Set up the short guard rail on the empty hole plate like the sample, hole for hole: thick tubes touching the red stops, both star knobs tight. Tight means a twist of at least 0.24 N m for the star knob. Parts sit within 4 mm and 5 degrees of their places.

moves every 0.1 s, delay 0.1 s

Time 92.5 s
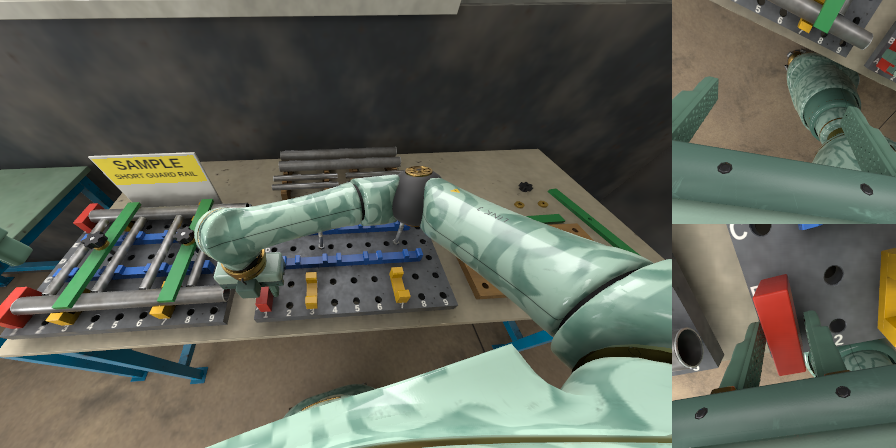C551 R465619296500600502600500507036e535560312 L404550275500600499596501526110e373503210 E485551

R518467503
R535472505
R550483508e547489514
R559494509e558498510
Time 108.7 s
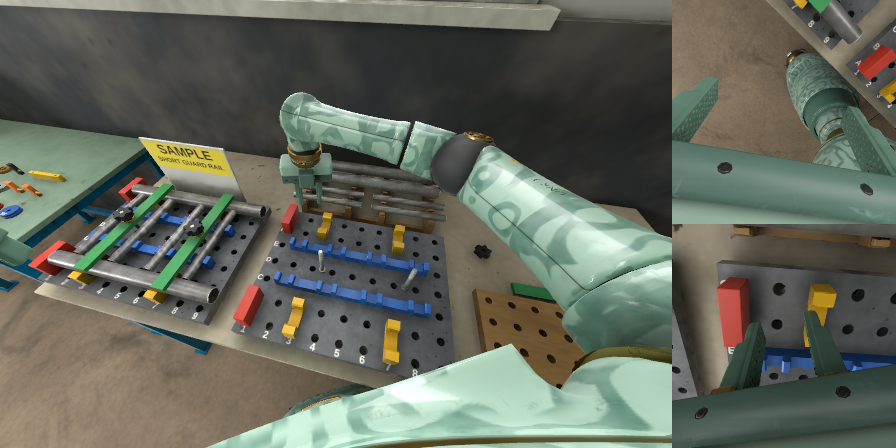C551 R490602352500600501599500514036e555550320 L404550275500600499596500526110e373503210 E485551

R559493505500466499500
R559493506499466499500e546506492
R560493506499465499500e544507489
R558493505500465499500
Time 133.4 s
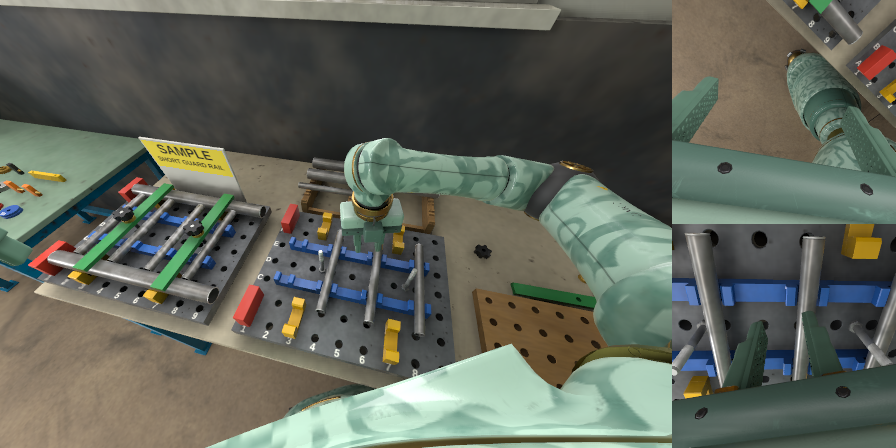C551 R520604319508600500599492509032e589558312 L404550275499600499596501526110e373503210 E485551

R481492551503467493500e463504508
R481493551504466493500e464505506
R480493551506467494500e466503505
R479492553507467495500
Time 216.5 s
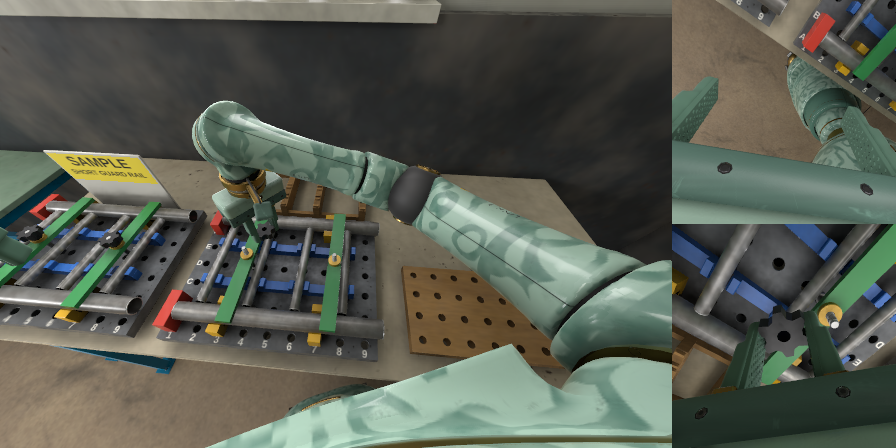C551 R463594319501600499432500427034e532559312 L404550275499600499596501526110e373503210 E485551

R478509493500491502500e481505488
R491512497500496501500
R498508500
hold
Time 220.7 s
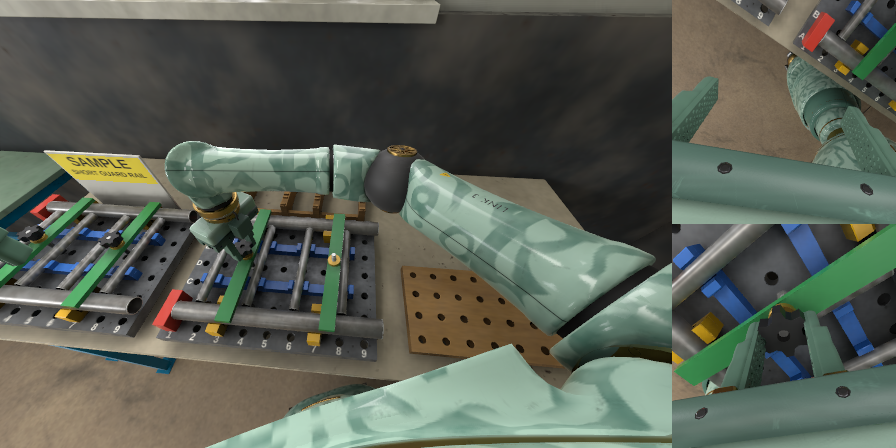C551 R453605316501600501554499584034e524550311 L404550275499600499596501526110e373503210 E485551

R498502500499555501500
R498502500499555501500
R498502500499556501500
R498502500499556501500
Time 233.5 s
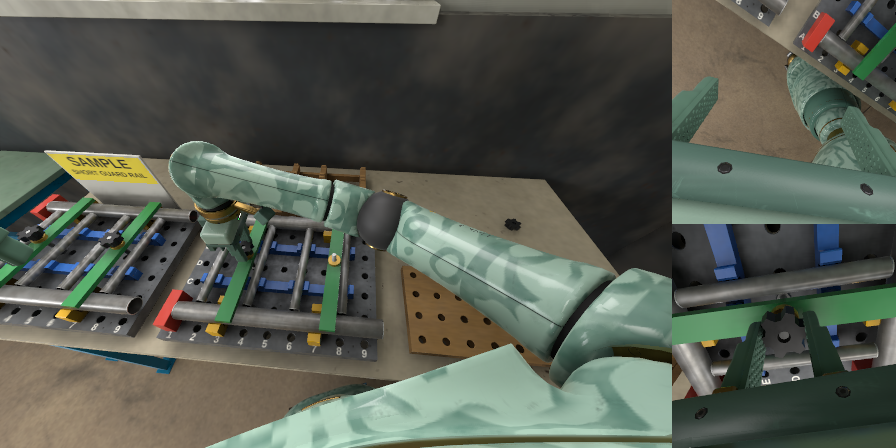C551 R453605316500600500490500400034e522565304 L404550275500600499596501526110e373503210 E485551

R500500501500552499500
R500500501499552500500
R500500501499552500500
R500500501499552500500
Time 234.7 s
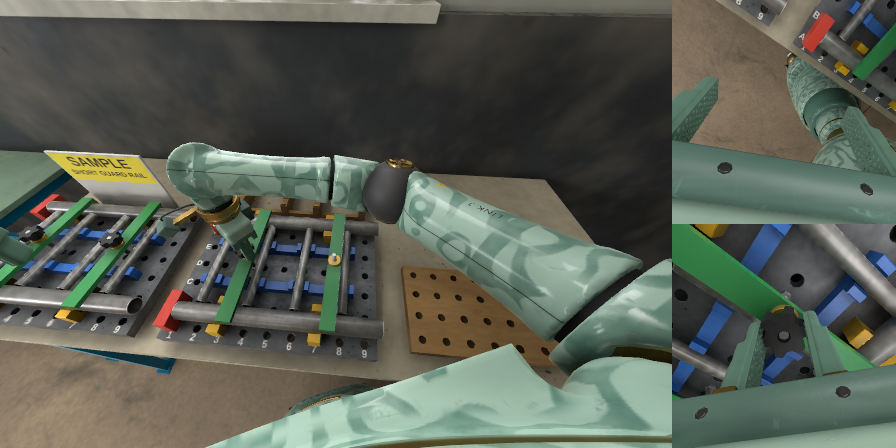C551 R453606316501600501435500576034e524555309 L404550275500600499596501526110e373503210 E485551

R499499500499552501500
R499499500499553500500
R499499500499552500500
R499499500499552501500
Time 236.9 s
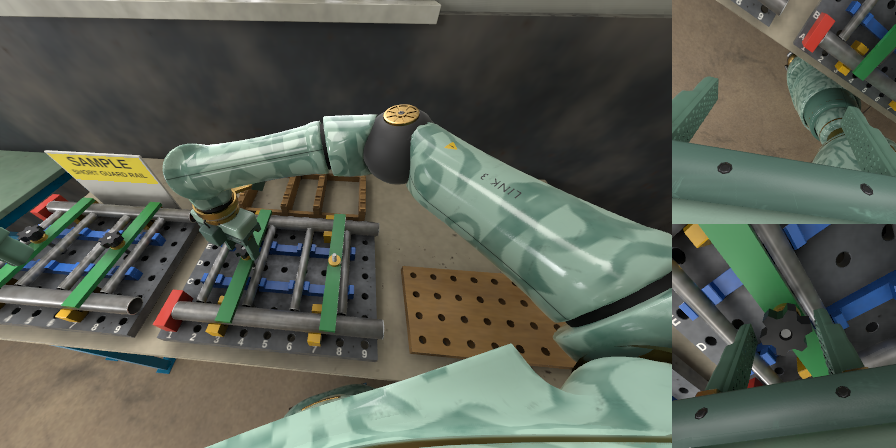C551 R452606316501600500591500459052e523537311 L404550275500600499596501526110e373503210 E485551

R501500500500496501500
R501500500500478500500
R501499500500459500500
R500499500500450500500
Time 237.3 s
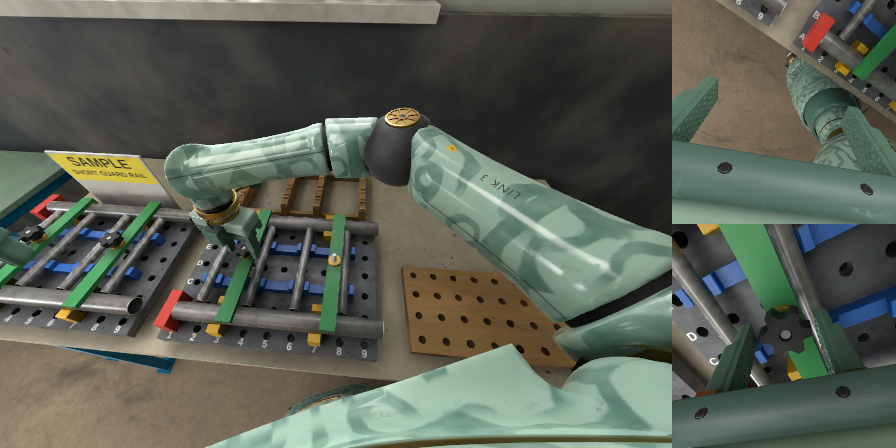C551 R452606316500600500598500480052e524539312 L404550275500600499596501526110e373503210 E485551

R500500500500449500500
R500500500501449500500
R501500499501450500500
R501500500501449500500
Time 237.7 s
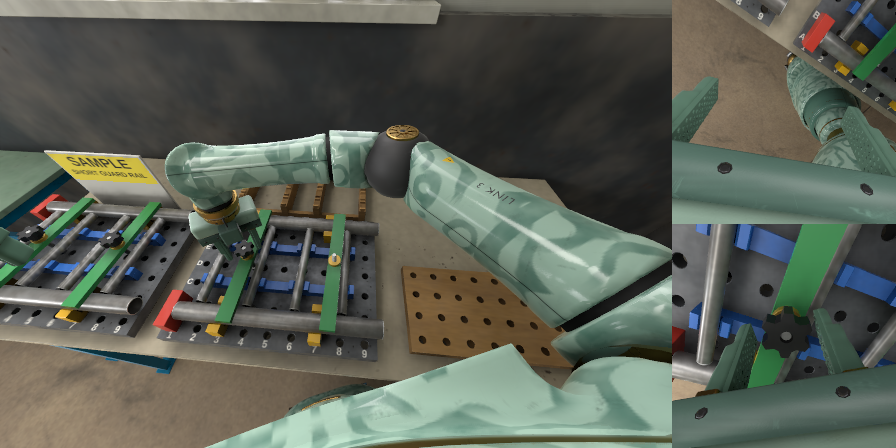C551 R452606316500600500584500555052e524544311 L404550275500600499596501526110e373503210 E485551

R501500500500449500500
R500499500500449500500
R500500500501449500500
R500500500501450500500
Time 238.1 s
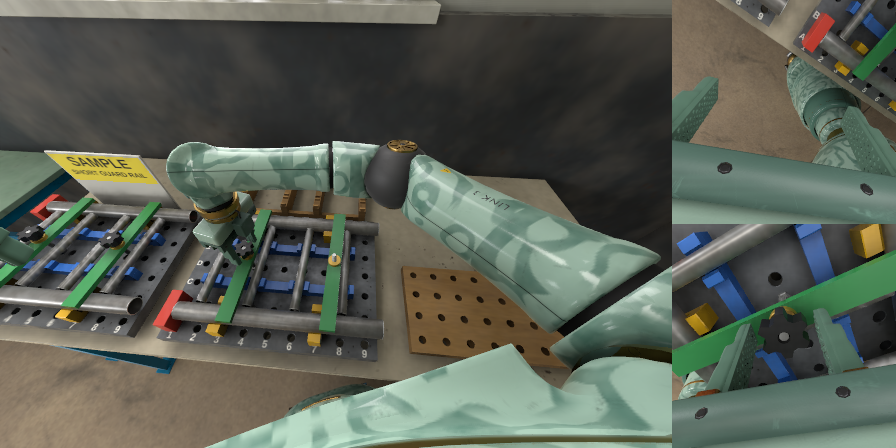C551 R452606316500600500521500598052e525549311 L404550275500600499596501526110e373503210 E485551

R501500499500449500500
R501499499500449500500
R500500500501449500500
R500500500501448501500
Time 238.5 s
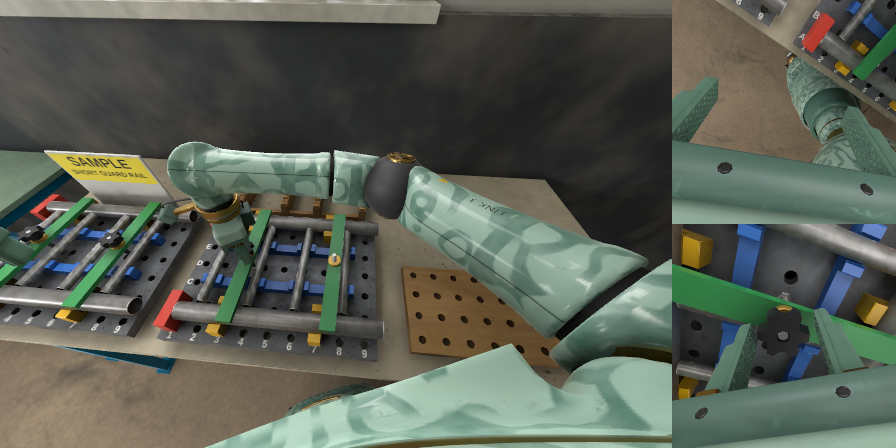C551 R453606316500600500447500585052e525553310 L404550275500600499596501526110e373503210 E485551

R500500499500449501500
R501500500501450500500
R501500500501449500500e498511496
R500499499501449500500
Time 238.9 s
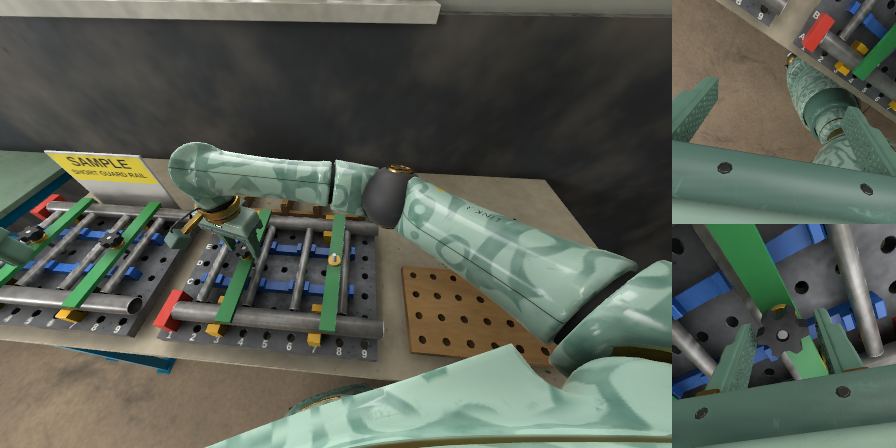C551 R453606316500600500403500523052e524557309 L404550275500600499596501526110e373503210 E485551

R500500500501449500500
R500500500500449500500
R500500500500449500500
R501500500501449501500
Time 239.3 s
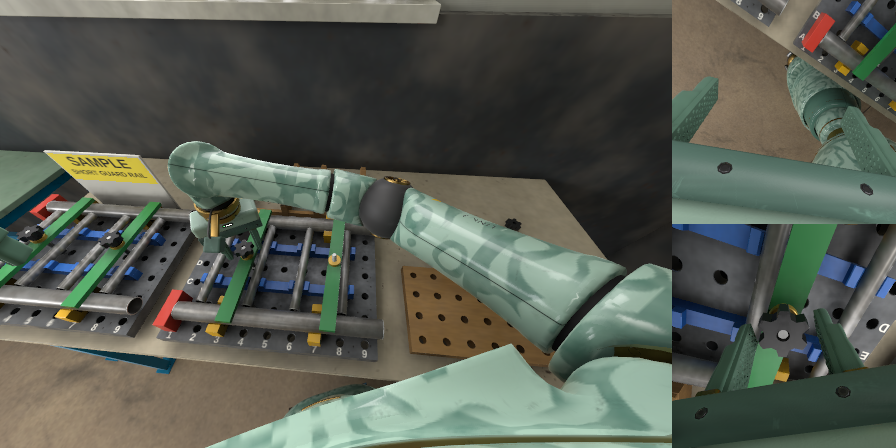C551 R452606316500600500415500448052e523561307 L404550275500600499596501526110e373503210 E485551

R501500499501449501500
R500499499500449500500
R500499500500449500500
R500500500501449500500e497510493
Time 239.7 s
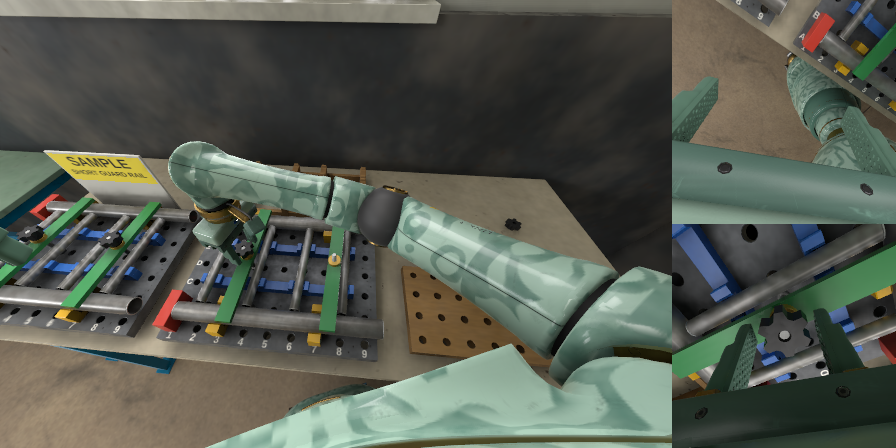C551 R452606316500600500476500403052e523564305 L404550275500600499596501526110e373503210 E485551

R500500500501452500500
R501500499500471500500
hold
R500500500500499500500
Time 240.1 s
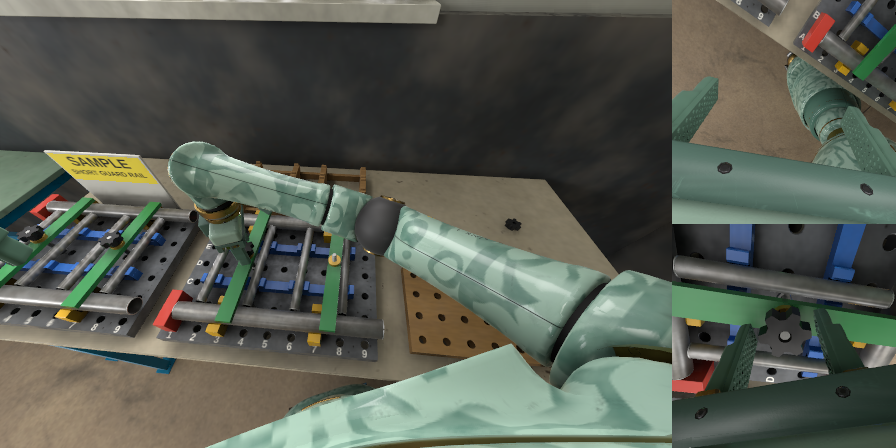C551 R453606315500600500531500405052e522567303 L404550275500600499596501526110e373503210 E485551

R500499500500500500460
R500499500500500500460
R500499500500500500460
R501500501501500500490
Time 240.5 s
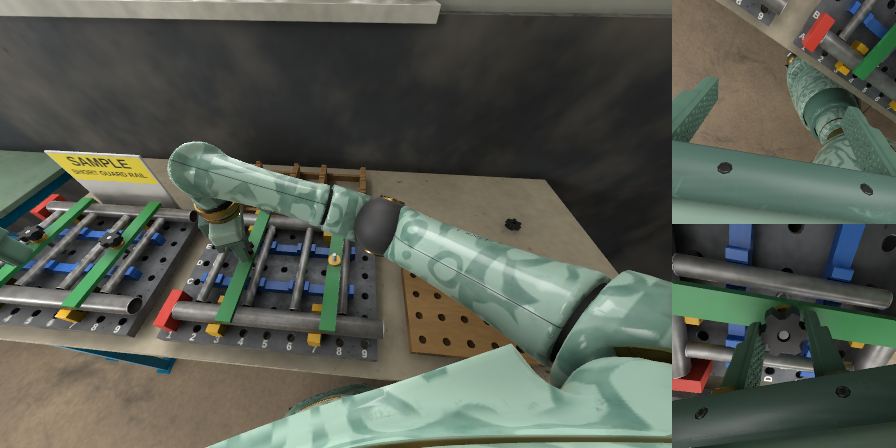C551 R452606315500600500531500405035e522567303 L404550275500600499596501526110e373503210 E485551

R501500501501504500490
R501500501500522500490
R501500501500541500500
R501500501500550500500
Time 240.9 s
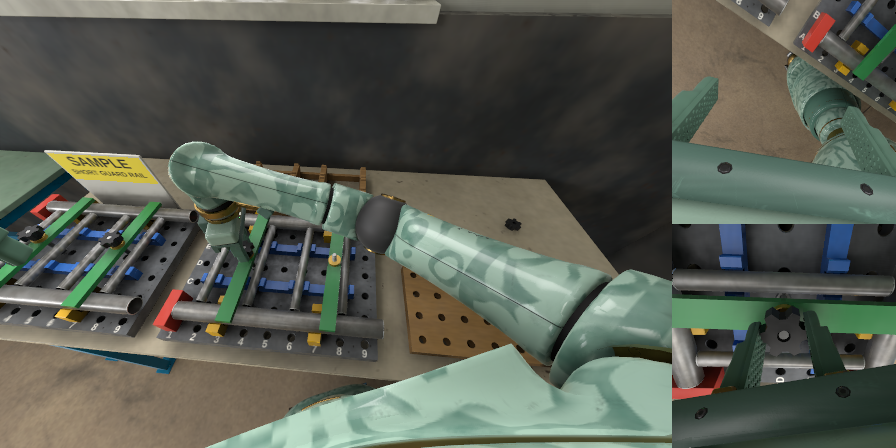C551 R452606315500600500509500400035e522566303 L404550275500600499596501526110e373503210 E485551

R500500501500552500500
R500500500500552500500
R500500500500552500500
R500499500499551500500
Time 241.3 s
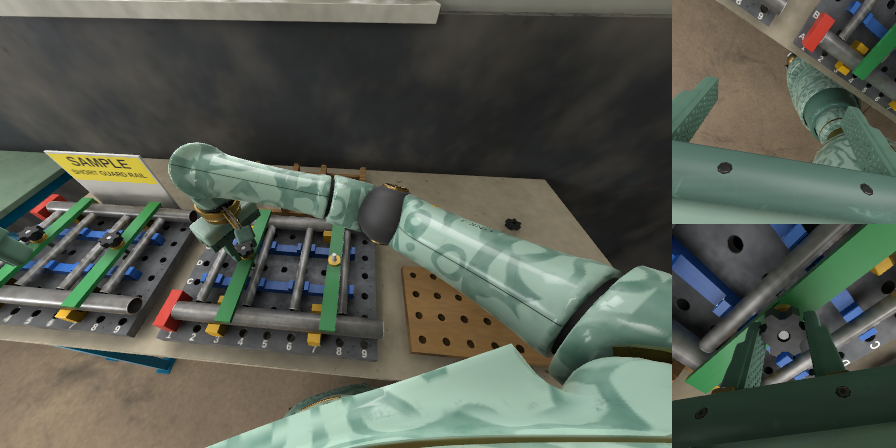C551 R452606316500600501436500423035e523563306 L404550275500600499596501526110e373503210 E485551

R500499500499551500500e501495503
R500499500499551500500
R500499500499551500500
R500499500499551500500
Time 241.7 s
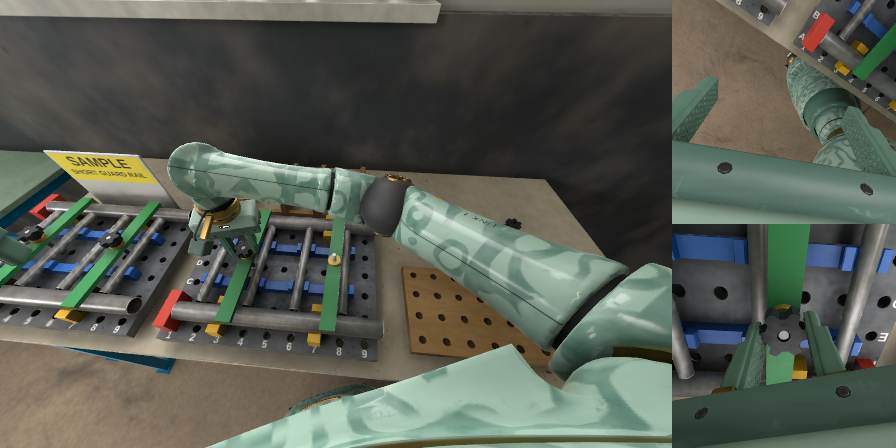C551 R453606316500600501401500490035e524560307 L404550275500600499596501526110e373503210 E485551

R499499500499551500500
R499499500499551500500
R499499500499551500500
R499499500499551500500
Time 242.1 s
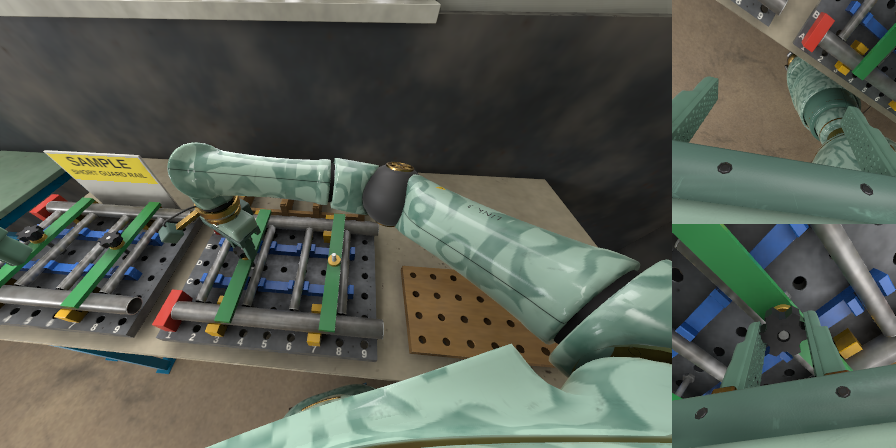C551 R453606316500600500422500562035e524556309 L404550275500600499596501526110e373503210 E485551

R499499500499551500500
R499499500499551500500
R498499500499551500500
R498499500499551500500
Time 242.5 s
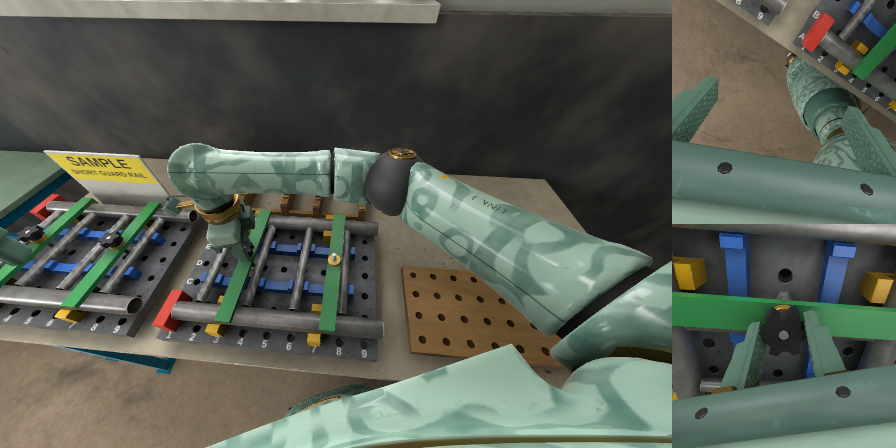C551 R453606316500600501488499599035e525551311 L404550275500600499596501526110e373503210 E485551

R498499500499552500500
R498499500499552500500e500494500
R498499500499551501500
R498499500499551501500
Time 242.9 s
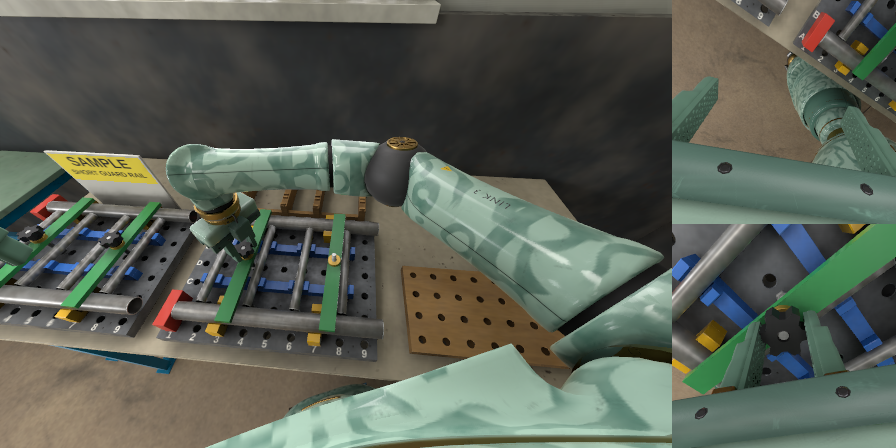C551 R453606316501600501561499579035e524548311 L404550275500600499596501526110e373503210 E485551

R498499500499551501500
R498499500499551501500
R498499500500551501500
R498499500500552501500
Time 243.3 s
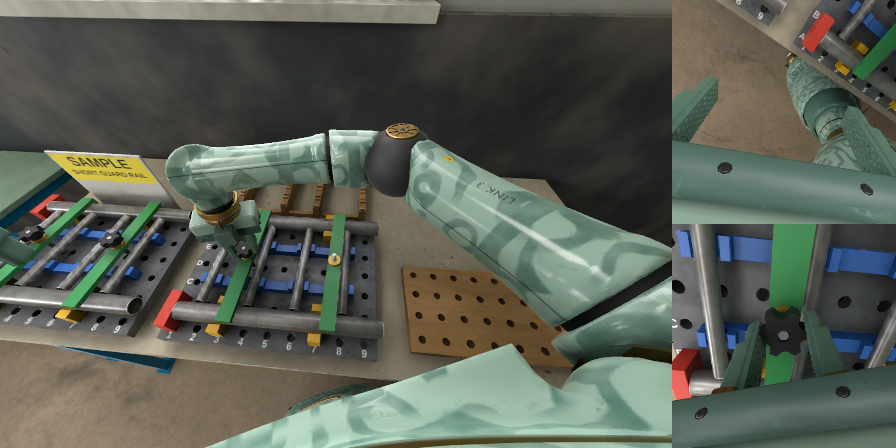C551 R453606316501600500599499513035e524543312 L404550275500600499596501526110e373503210 E485551

R498499500500548501500
R498499500500530501500
hold
hold
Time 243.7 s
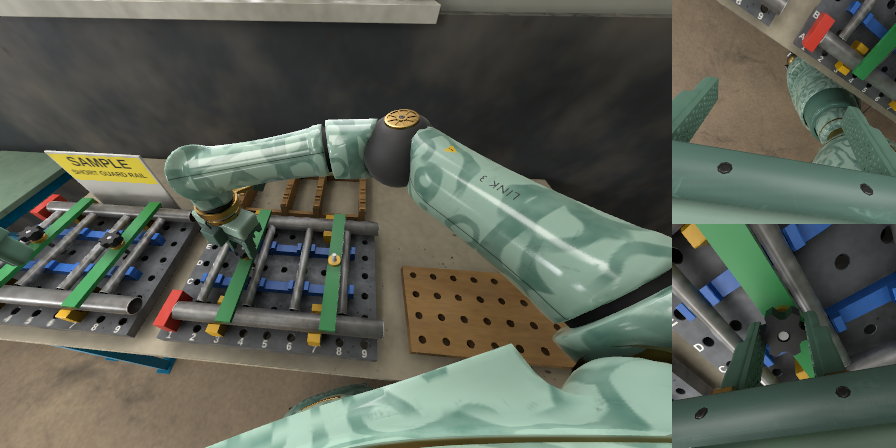C551 R453606316501600500591499459035e523539311 L404550275500600499596501526110e373503210 E485551

hold
R499499500500500501517
hold
hold
hold
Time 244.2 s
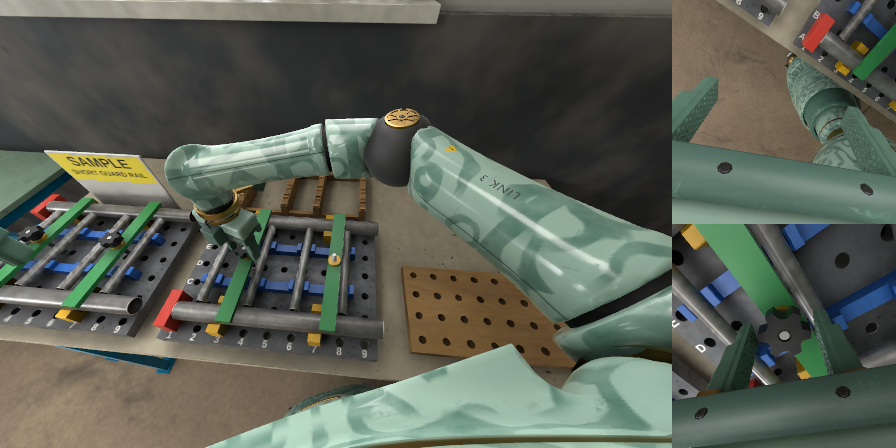C551 R453606316501600500591500458052e524539311 L404550275500600499596501526110e373503210 E485551

R500499499500488500500
R500499500500467500500
R500500500500453500500
R500500500501449500500
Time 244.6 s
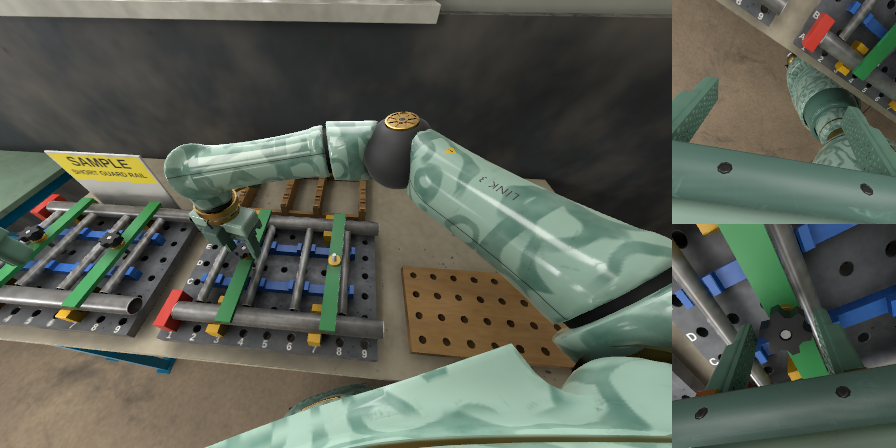C551 R453606316500600500598500480052e524540312 L404550275500600499596501526110e373503210 E485551

R501500500501449501500
R501500499500450500500
R501500500500449500500
R500500500501449500500
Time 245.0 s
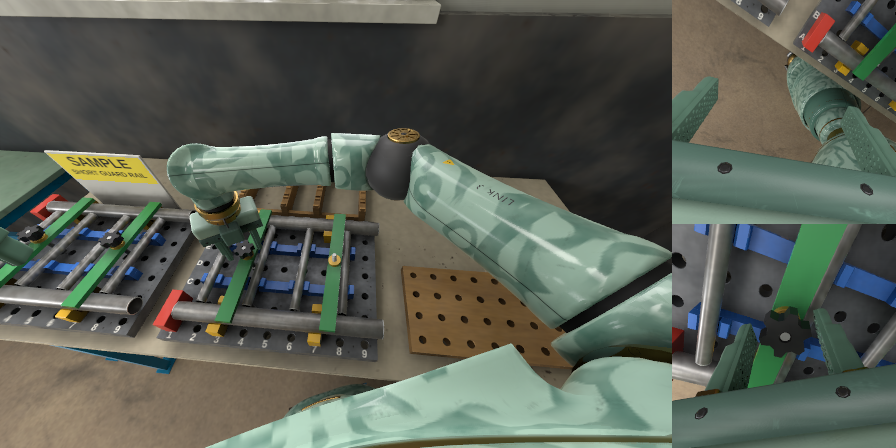C551 R453606316500600500584500555052e525545311 L404550275500600499596501526110e373503210 E485551

R500499500501449500500
R500499499500449500500
R500500500501449500500
R501500500501449500500
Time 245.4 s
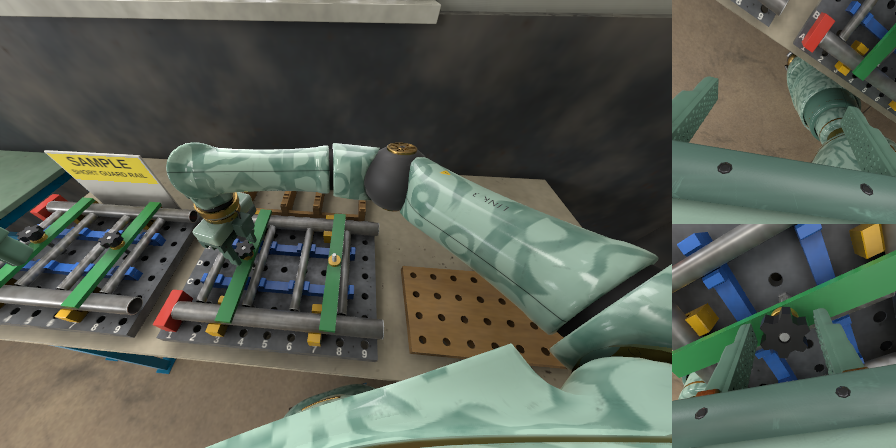C551 R452606316500600500521500598052e525550311 L404550275500600499596501526110e373503210 E485551

R501500499500449500500
R500500500501450500500
R500500500501449500500
R500500499500448500500
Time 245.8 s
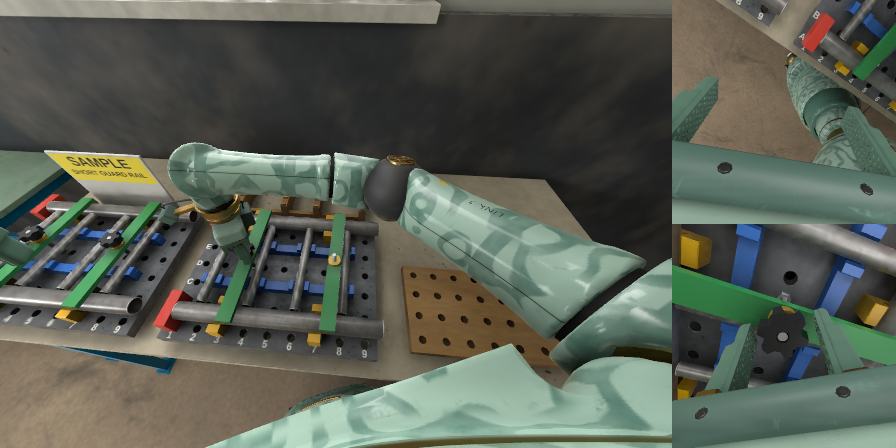C551 R453606316500600500447500585052e524554309 L404550275500600499596501526110e373503210 E485551

R500500499500449500500
R501499500501449501500
R501499500501449501500
R500500500501449500500
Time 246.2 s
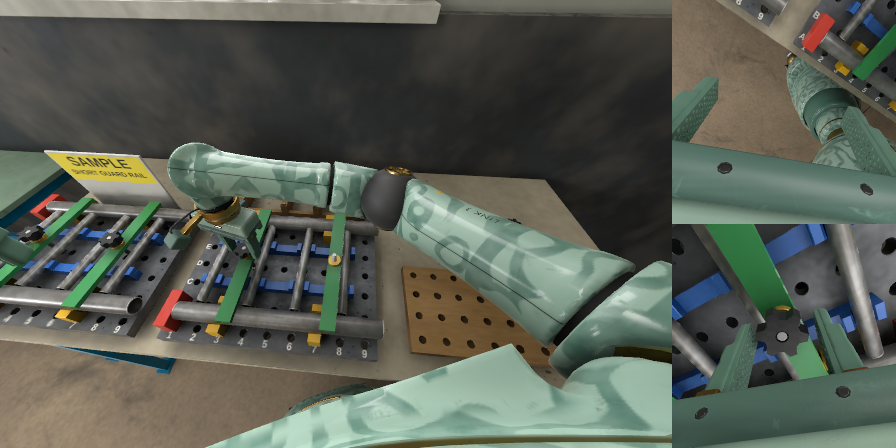C551 R452606316500600500405500532052e524558308 L404550275500600499596501526110e373503210 E485551

R500500499501449500500
R500500499500449500500
R501500500500449500500
R501500500501449500500e498511495
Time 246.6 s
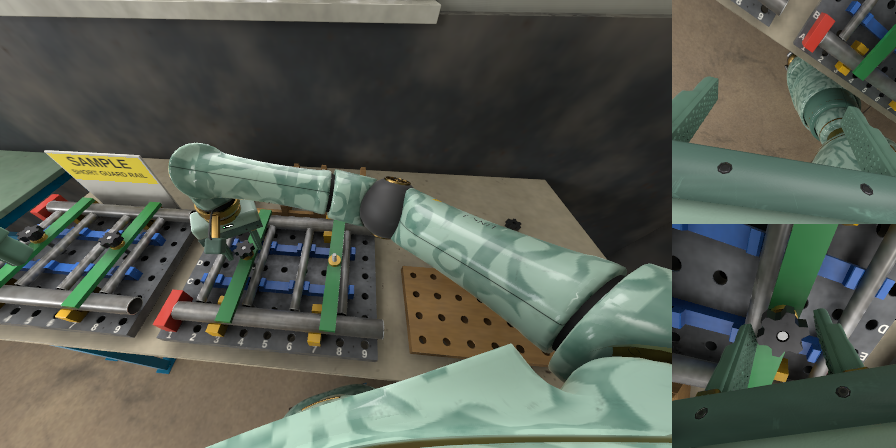C551 R452606316500600500415500447052e523561307 L404550275500600499596501526110e373503210 E485551

R500499500501450501500
R500500500500449500500
R500500500500449500500
R501500499500449500500
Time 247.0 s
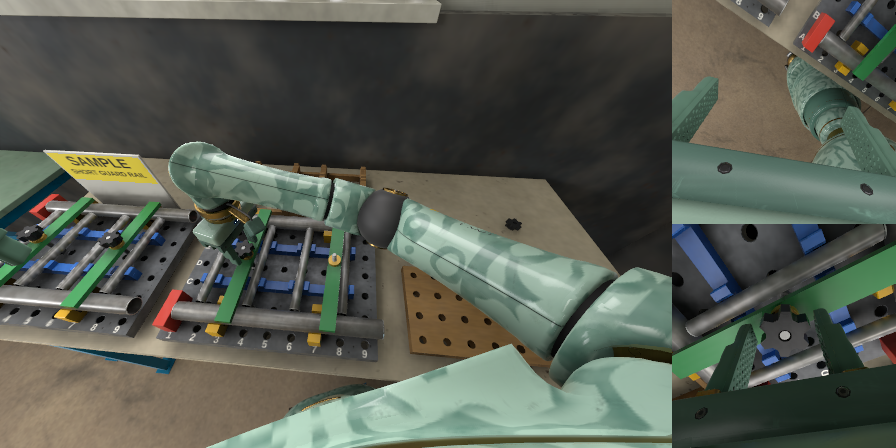C551 R453606316500600500476500403052e522565304 L404550275500600499596501526110e373503210 E485551

R501499500501460501500
R500500500501481500500
R500500500500496500500
hold
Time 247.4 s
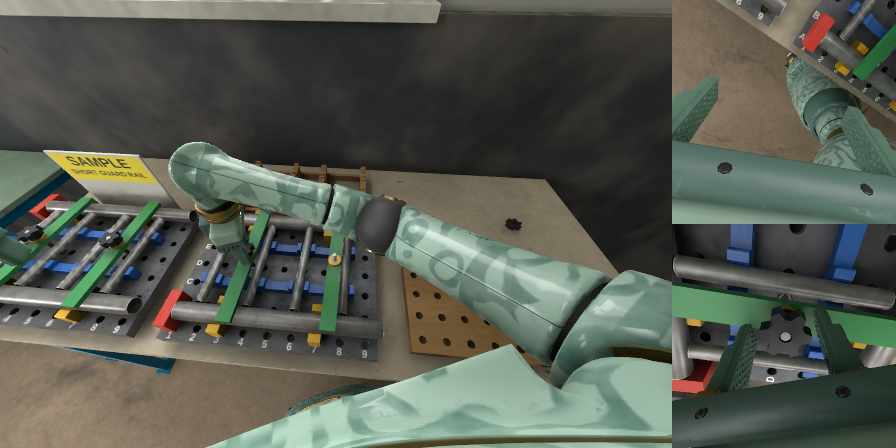C551 R453606316500600500531500405052e522567303 L404550275500600499596501526110e373503210 E485551

R501499499500501500460
R501500499500500500460
R500500500500500500462
hold
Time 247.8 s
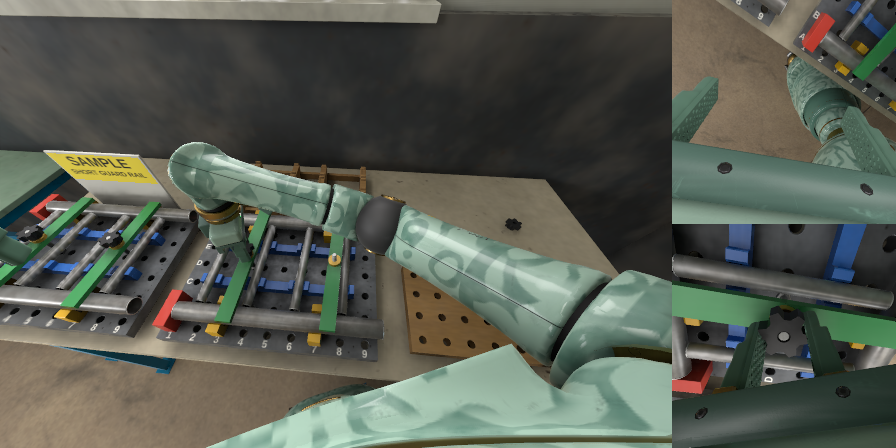C551 R453606315500600500531500405034e522567303 L404550275500600499596501526110e373503210 E485551

hold
hold
R500500501500522500500
R500500501500543500500
R500500501500551500500
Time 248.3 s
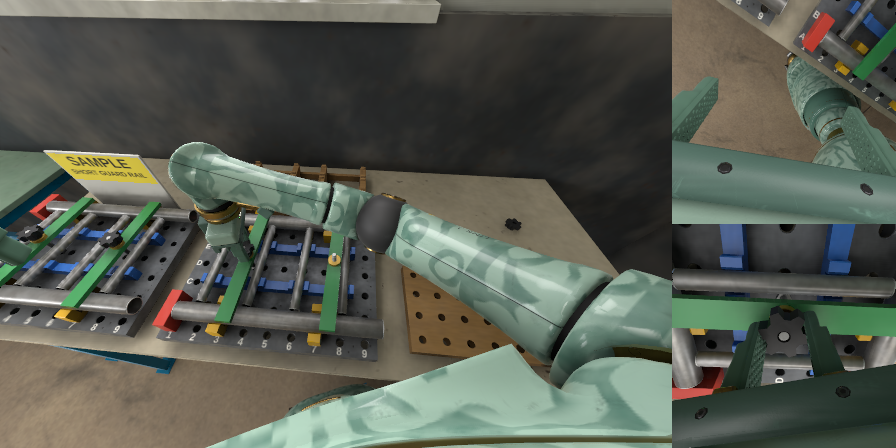C551 R452606315500600500510500400034e522566304 L404550275500600499596501526110e373503210 E485551

R500500501500552500500e501495503
R500500501499552500500
R500500500499552500500
R500500500499552500500
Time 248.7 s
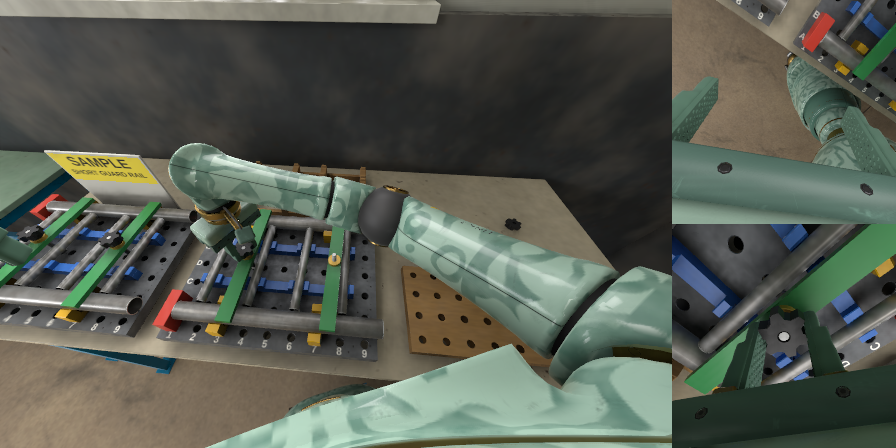C551 R453606316500600501437501422034e523564305 L404550275500600499596501526110e373503210 E485551

R500500500499552500500
R500500500499552500500
R500500500499551500500
R499500500499552500500
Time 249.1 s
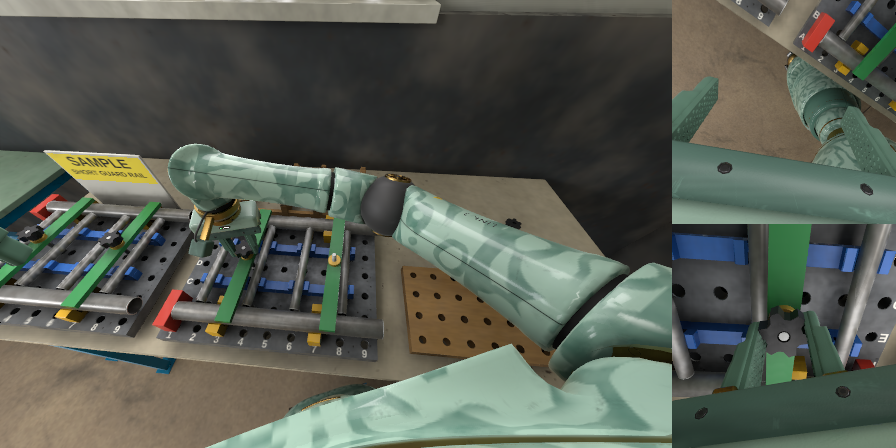C551 R453606316500600501401500489034e524560307 L404550275500600499596501526110e373503210 E485551

R499500500499552501500
R499499500499551501500
R499499500499551501500e501494502
R499499500499551501500
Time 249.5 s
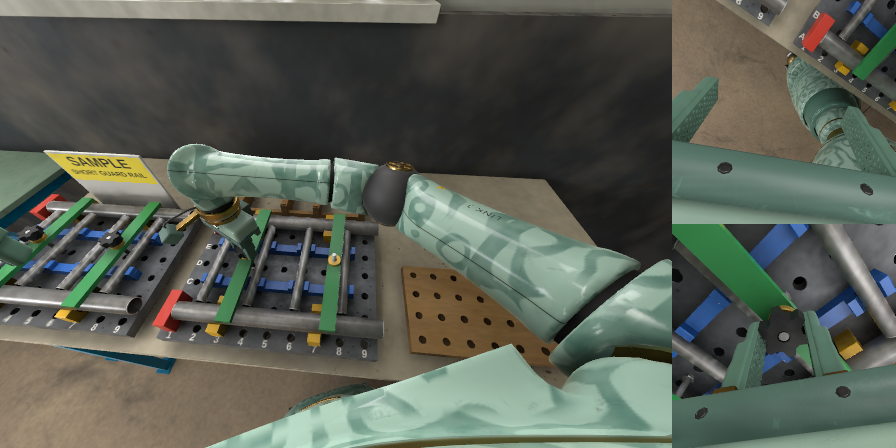C551 R453606316500600501421500562034e524556309 L404550275500600499596501526110e373503210 E485551

R499499500499552501500
R499499500499552501500
R499499500499551500500
R499499500499551501500
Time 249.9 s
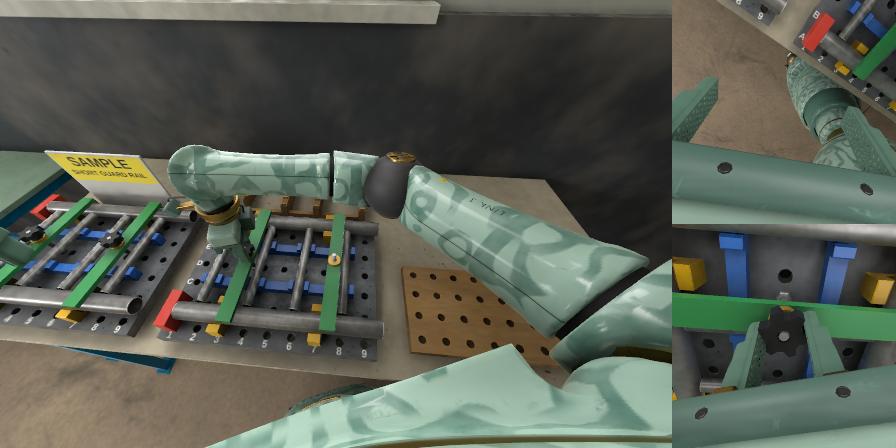C551 R453606316501600501488499599034e524553310 L404550275500600499596501526110e373503210 E485551

R499499500499552501500
R499499500499551501500
R499499500499551501500
R498499500499552501500
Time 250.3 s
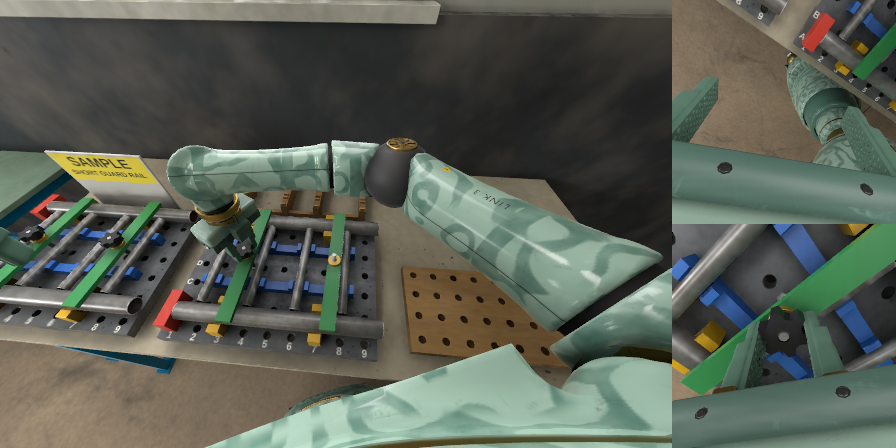C551 R453606316501600501561499579034e524548311 L404550275500600499596501526110e373503210 E485551

R498499500499552501500
R498499500499552501500
R498499500499552501500
R498499500499553501500
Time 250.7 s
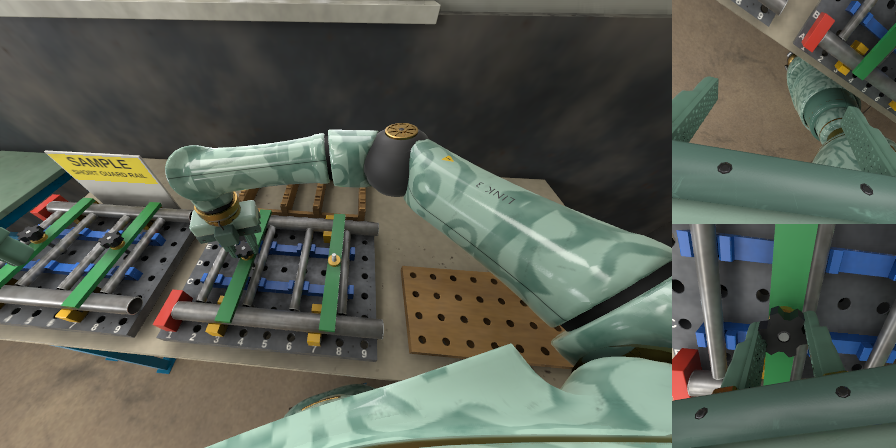C551 R453607316501600500599499516034e524543311 L404550275500600499596501526110e373503210 E485551

R499499498500550501500
R498499497500532501500
hold
hold
